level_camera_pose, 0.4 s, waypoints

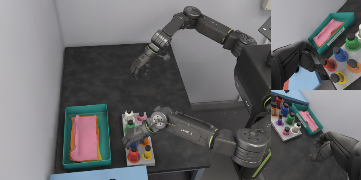R 52 926 963, -1 100 0, -89 -1 -45, 36, tips 12 15 104, 18 64 105, 3 64 105, -11 64 102, -24 66 92. L 23 957 605, 1 100 -1, 100 -1 1, 36, tips 13 -15 105, 18 -64 105, 3 -64 105, -11 -64 102, -23 -66 92. Base. Camera 1107, 2 73 68, 100 -3 0
R513732491499600500411499455036t500500500i500500500m500500500r500500500l500500500 L506739401501600499600499501036t500500500i500500500m500500500r500500500l500500500 B500500500

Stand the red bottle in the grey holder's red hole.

Rm500501500r500499500 L508730402501600500600499502036
